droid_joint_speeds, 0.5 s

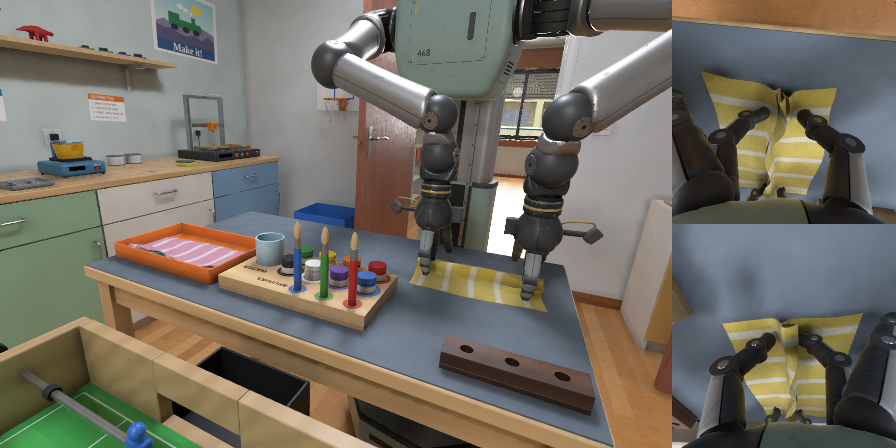R joints 69 -8 -110 79 -67 -20 -12, 389 112 19, 5 3 -100, -99 -15 -6, 17, tips 0 -19 145, 23 102 130, 0 16 147, -23 103 129. L joints 73 56 -115 109 -58 -16 -31, 367 301 20, -9 -1 -100, 98 17 -9, 31, tips 0 25 144, 23 -103 129, 0 -24 147, -23 -101 131. Torso joints 848. Base. Camera 1081 367 318, -77 -56 -29, -60 80 2

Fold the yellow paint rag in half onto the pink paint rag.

[0.00, 0.00, 0.00, 0.00, 0.00, 0.00, 0.00, 0.87, 0.000, 0.000, 0.000, 0.000, 0.000, 0.000, 0.000, 0.004, -0.002, 0.000, 0.000, 0.000, 0.01, -0.02, 0.01, -0.04, -0.01, 0.03, -0.02, 0.51, 0.000, 0.031, -0.002, 0.000, 0.000, 0.000, 0.000, -0.013, 0.000, 0.000, 0.000, 0.000, 0.000, 0.000, 0.000, 0.000]
